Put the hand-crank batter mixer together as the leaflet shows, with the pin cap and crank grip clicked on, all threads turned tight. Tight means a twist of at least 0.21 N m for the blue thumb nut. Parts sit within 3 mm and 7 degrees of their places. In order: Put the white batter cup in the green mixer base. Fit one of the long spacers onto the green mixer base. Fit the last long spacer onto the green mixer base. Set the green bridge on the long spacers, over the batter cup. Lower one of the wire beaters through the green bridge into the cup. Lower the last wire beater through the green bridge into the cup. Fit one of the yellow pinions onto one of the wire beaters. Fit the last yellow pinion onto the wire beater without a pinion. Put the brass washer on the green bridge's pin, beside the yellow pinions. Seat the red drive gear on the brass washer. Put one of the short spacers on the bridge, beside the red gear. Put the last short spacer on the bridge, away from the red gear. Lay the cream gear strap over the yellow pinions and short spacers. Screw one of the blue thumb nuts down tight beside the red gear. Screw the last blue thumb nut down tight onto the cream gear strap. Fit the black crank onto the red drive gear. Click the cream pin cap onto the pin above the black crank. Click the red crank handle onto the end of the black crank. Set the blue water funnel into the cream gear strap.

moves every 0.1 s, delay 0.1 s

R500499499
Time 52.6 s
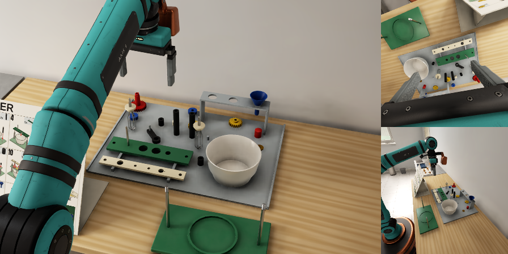C539 R478655482500600500406500534110

B500495500
B500482500
B500465500
B500452499
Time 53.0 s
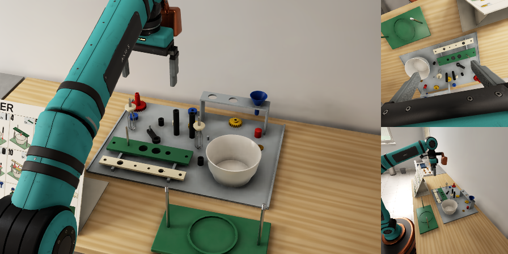C539 R481655481500600500406500534110

B500449499
B500456499
B500472500
hold
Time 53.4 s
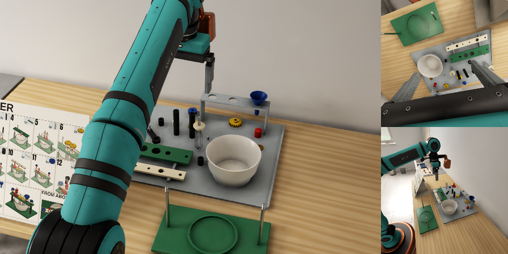C539 R500655474500600500406500534110

hold
hold
hold
hold
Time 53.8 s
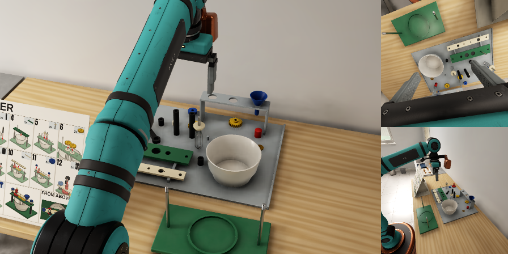C539 R500655474500600500406500534110

hold
hold
R501496499500498500460
R503496498500496500460
R508505497501488499460
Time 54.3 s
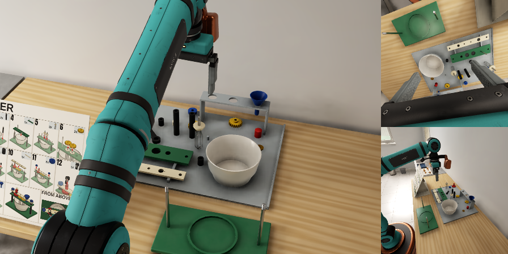C539 R500655473500600500406500534107

R512518496501479498460
R517532495502470497460
R520540495502464497478
R522545495502462496500
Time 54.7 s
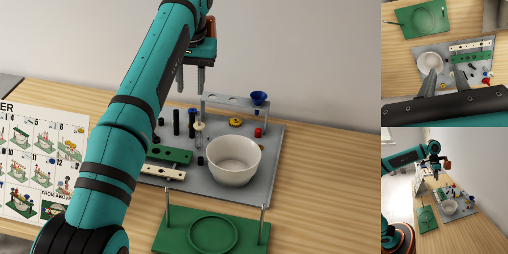C539 R504659473501600501401501516026

R522547495502461496500
R523548495502461496500
R522547494502460496500
R522547494503460496500
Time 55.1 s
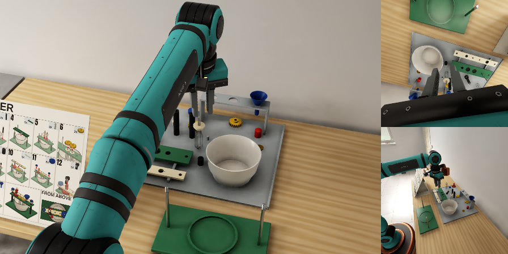C539 R512676471505600505406506468024

R522547495503460496500
R522547495502461497500
R522547495502461497500
R522547495502461496500
